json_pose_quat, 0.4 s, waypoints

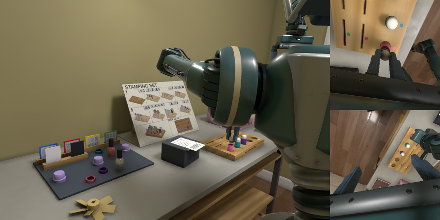R 411 -69 379, 0 0 -100, 0 100 0, 110. L 436 102 86, 1 0 -100, -64 -77 -1, 20. Base. Camera -482 317 414, 97 8 -24, 9 -99 5
{"right": {"position": [0.411, -0.069, 0.379], "rotation": [0.000, 0.000, 1.000, 0.000], "gripper": 0.110}, "left": {"position": [0.436, 0.102, 0.086], "rotation": [0.001, -0.941, 0.339, -0.007], "gripper": 0.020}, "base": [0.000, 0.000, 0.000]}

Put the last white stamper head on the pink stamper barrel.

{"right": {"position": [0.411, -0.068, 0.379]}, "left": {"position": [0.436, 0.102, 0.080], "rotation": [0.001, -0.942, 0.336, -0.007], "gripper": 0.017}}
